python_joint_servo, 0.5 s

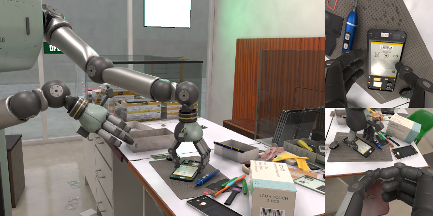R joints 4 6 -10 115 -38 -57 101, 599 -57 149, 72 40 -57, 60 -77 22, 0, tips 0 0 145, 23 11 108, 0 11 108, -23 11 108. L joints 53 -10 -7 33 16 -82 -3, 729 117 32, 6 1 -100, -100 -1 -6, 63, tips 0 42 145, 23 -39 147, 0 -38 147, -23 -39 146. Torso joints 747. Camera 1013 -813 417, -37 91 -20, 92 38 1
right.servo_j([0.069, 0.096, -0.173, 2.002, -0.655, -0.989, 1.757])
right.gripper.move(0.000)
right.move_thumb(0.000, 0.000, 0.145)
right.move_index(0.023, 0.011, 0.108)
right.move_middle(0.000, 0.011, 0.108)
right.move_ring(-0.023, 0.011, 0.108)
left.servo_j([0.924, -0.181, -0.115, 0.571, 0.279, -1.437, -0.055])
left.gripper.move(0.063)
left.move_thumb(0.000, 0.042, 0.145)
left.move_index(0.023, -0.039, 0.147)
left.move_middle(0.000, -0.038, 0.147)
left.move_ring(-0.023, -0.039, 0.146)
torso.move(0.747)

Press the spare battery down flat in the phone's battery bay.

right.servo_j([0.068, 0.096, -0.173, 2.003, -0.654, -0.989, 1.757])
right.move_ring(-0.023, 0.011, 0.109)
left.servo_j([0.808, -0.143, -0.207, 0.956, 0.359, -1.626, -0.098])
left.gripper.move(0.061)
left.move_thumb(0.000, 0.040, 0.145)
left.move_middle(0.000, -0.039, 0.146)
left.move_ring(-0.023, -0.038, 0.147)
